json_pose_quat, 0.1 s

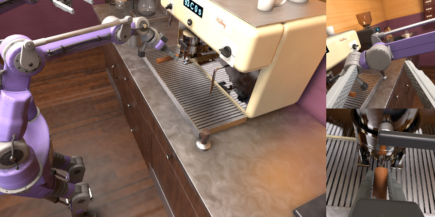R 675 -1 201, 70 0 -71, 0 -100 0, 22. L 324 123 430, 44 -90 -7, -89 -42 -15, 80. Camera 252 -826 744, 30 66 -69, 92 -40 1
{"right": {"position": [0.675, -0.001, 0.201], "rotation": [0.001, 0.924, 0.002, 0.381], "gripper": 0.022}, "left": {"position": [0.324, 0.123, 0.430], "rotation": [0.318, 0.590, -0.433, 0.603], "gripper": 0.080}}

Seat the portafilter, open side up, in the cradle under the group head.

{"right": {"position": [0.676, -0.001, 0.200], "rotation": [0.001, 0.922, 0.002, 0.387], "gripper": 0.000}, "left": {"position": [0.323, 0.123, 0.430]}}
